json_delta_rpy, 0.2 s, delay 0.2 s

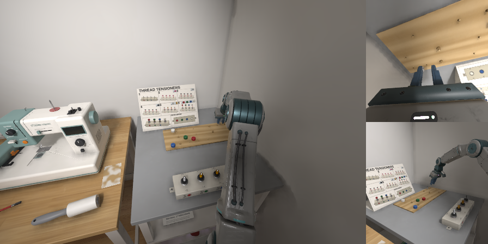R 700 -309 94, 39 -9 -92, 24 97 1, 23. Base. Camera 9 128 633, 79 -20 -57, -25 -97 0

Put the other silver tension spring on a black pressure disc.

{"arm": {"position": {"x": 22.6, "y": -13.2, "z": -16.3}, "rotation": {"roll": 0.4, "pitch": -0.2, "yaw": 2.0}}}
